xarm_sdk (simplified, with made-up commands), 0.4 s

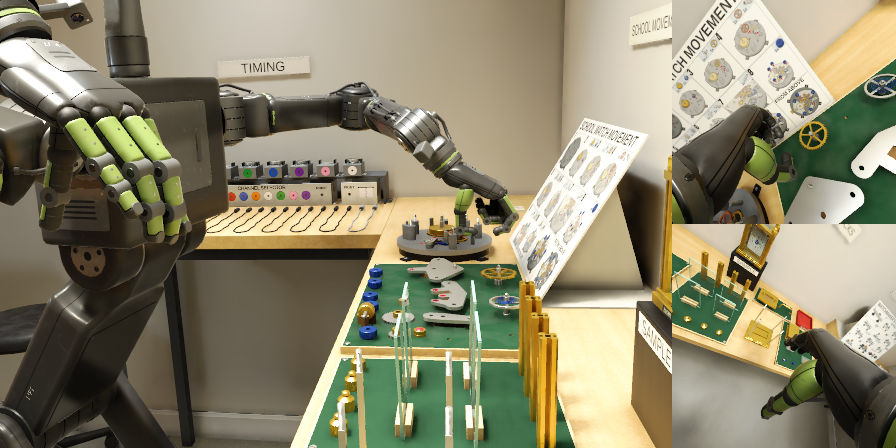R 350 -458 254, 0 0 -100, 100 0 0, 96, tips 15 -12 123, 21 106 124, 4 106 125, -13 107 122, -28 104 102. L 537 250 72, 7 1 -100, -99 -13 -7, 13, tips 17 -26 106, 17 -66 108, 6 -43 74, -10 -40 66, -21 -39 59. Base. Camera 683 -835 344, -36 91 -21, 93 35 -5
right.set_servo_cartesian([350.0, -457.7, 253.7, -179.9, 0.0, 90.0])
right.set_gripper_position(850)
right.move_thumb(14.9, -12.0, 123.1)
right.move_index(21.1, 105.6, 124.2)
right.move_middle(4.0, 106.3, 125.3)
right.move_ring(-12.5, 106.7, 121.6)
right.move_little(-28.1, 104.4, 102.2)
left.set_servo_cartesian([537.4, 249.5, 72.5, -175.9, 0.2, -82.7])
left.set_gripper_position(118)
left.move_thumb(16.8, -26.1, 106.1)
left.move_index(17.4, -65.8, 107.8)
left.move_middle(5.8, -43.1, 73.9)
left.move_ring(-9.8, -40.2, 65.7)
left.move_little(-21.4, -38.7, 59.3)
base.move(0.0, 0.0, 0.0)

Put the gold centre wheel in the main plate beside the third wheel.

right.set_servo_cartesian([350.2, -458.3, 253.7, -179.9, -0.1, 90.0])
left.set_servo_cartesian([565.9, 218.5, 47.8, -176.4, 0.1, -79.4])
left.set_gripper_position(94)
left.move_thumb(17.6, -27.6, 105.3)
left.move_index(18.9, -59.4, 105.7)
left.move_middle(5.8, -43.0, 72.8)
left.move_ring(-9.8, -40.2, 64.7)
left.move_little(-21.4, -39.7, 58.3)
base.move(-0.1, 0.1, 0.0)
